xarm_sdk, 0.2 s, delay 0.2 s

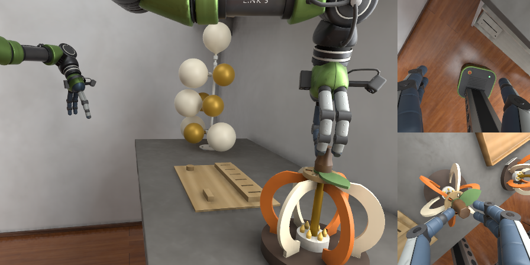R 480 -642 999, -28 -23 -93, -73 -58 36, 33, tips 0 -26 146, 12 25 146, -12 25 146. L 346 281 946, 11 -1 -99, 14 -99 2, 126, tips 0 75 145, 12 -74 147, -12 -74 147. Camera 44 -842 1098, 62 76 -19, 78 -63 5
right.set_servo_cartesian([480.4, -642.2, 999.4, 158.6, 0.1, -51.2])
right.set_gripper_position(224)
right.move_thumb(0.0, -25.5, 145.5)
right.move_index(11.5, 25.1, 146.2)
right.move_middle(-11.5, 24.6, 146.4)
left.set_servo_cartesian([345.5, 280.8, 945.8, 178.7, -5.9, 8.2])
left.set_gripper_position(850)
left.move_thumb(0.0, 75.2, 145.4)
left.move_index(11.5, -74.1, 146.5)
left.move_middle(-11.5, -74.1, 146.5)

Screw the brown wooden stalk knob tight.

right.set_servo_cartesian([479.0, -641.2, 999.0, 158.8, 0.1, 7.3])
right.set_gripper_position(226)
right.move_thumb(0.0, -25.5, 145.6)
right.move_index(11.5, 25.2, 146.3)
right.move_middle(-11.5, 24.6, 146.1)
left.set_servo_cartesian([345.5, 280.7, 945.8, 178.6, -5.9, 8.1])
